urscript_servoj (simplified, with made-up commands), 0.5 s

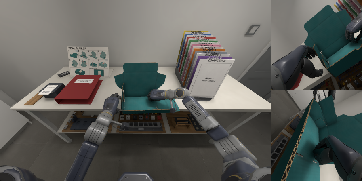R joints 46 55 -69 81 83 -55 -70, 592 -123 816, 46 13 -88, 15 96 22, 1, tips 10 40 122, 20 56 123, 4 57 124, -13 56 121, -27 58 109. L joints 79 10 -102 129 -16 -55 23, 481 108 893, 63 -7 -77, -77 9 -63, 56, tips 15 -15 124, 20 -86 126, 4 -87 125, -12 -86 122, -27 -86 109. Torso joints 460. Base. Head 0 41. Camera 112 -1 1330, 75 0 -66, 0 -100 0
right: servoj([0.8013, 0.9583, -1.1963, 1.4189, 1.4497, -0.9676, -1.2209])
right: rq_move(251)
right: set_thumb([0.010, 0.040, 0.122])
right: set_index([0.020, 0.056, 0.123])
right: set_middle([0.004, 0.057, 0.124])
right: set_ring([-0.013, 0.056, 0.121])
right: set_little([-0.027, 0.058, 0.109])
left: servoj([1.3754, 0.1685, -1.7740, 2.2583, -0.2830, -0.9650, 0.4005])
left: rq_move(106)
left: set_thumb([0.015, -0.015, 0.124])
left: set_index([0.020, -0.086, 0.126])
left: set_middle([0.004, -0.087, 0.125])
left: set_ring([-0.012, -0.086, 0.122])
left: set_little([-0.027, -0.086, 0.109])
set_torso([0.460])
set_base([0.000, 0.000, 0.0000])
set_head([0.0039, 0.7177])

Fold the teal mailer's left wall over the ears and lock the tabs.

right: servoj([0.7877, 0.9416, -1.2109, 1.3917, 1.4478, -0.9653, -1.2406])
right: rq_move(255)
right: set_thumb([0.017, 0.050, 0.119])
right: set_index([0.021, 0.053, 0.123])
right: set_middle([0.004, 0.056, 0.123])
right: set_ring([-0.012, 0.055, 0.120])
right: set_little([-0.027, 0.057, 0.108])
left: servoj([1.5302, 0.3458, -1.9646, 2.2100, -0.2920, -0.7415, 0.5787])
left: rq_move(125)
left: set_thumb([0.015, -0.014, 0.124])
left: set_index([0.021, -0.078, 0.125])
left: set_middle([0.004, -0.079, 0.124])
left: set_ring([-0.012, -0.080, 0.122])
left: set_little([-0.027, -0.082, 0.109])
set_torso([0.459])
set_base([0.000, 0.000, -0.0006])
